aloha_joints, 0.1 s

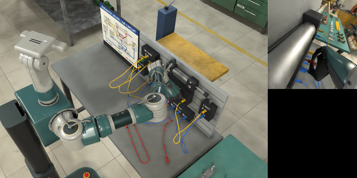R joints 94 19 -107 72 66 -94 151, 677 -124 197, 32 7 -95, 0 -100 -7, 0, tips 18 36 106, 20 57 108, 7 45 63, -10 43 56, -22 42 51. Torso joints 722. Base. Camera -71 -716 1277, 41 53 -74, 79 -61 0
[1.637, 0.339, -1.863, 1.255, 1.143, -1.646, 2.631, 0.00, 0.018, 0.036, 0.106, 0.020, 0.057, 0.108, 0.007, 0.045, 0.063, -0.010, 0.043, 0.056, -0.022, 0.042, 0.051, 0.722, 0.000, 0.000, 0.000]

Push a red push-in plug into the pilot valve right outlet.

[1.636, 0.336, -1.862, 1.249, 1.142, -1.643, 2.629, 0.00, 0.020, 0.049, 0.099, 0.021, 0.043, 0.098, 0.007, 0.045, 0.063, -0.011, 0.043, 0.055, -0.022, 0.042, 0.050, 0.722, 0.000, 0.000, 0.000]
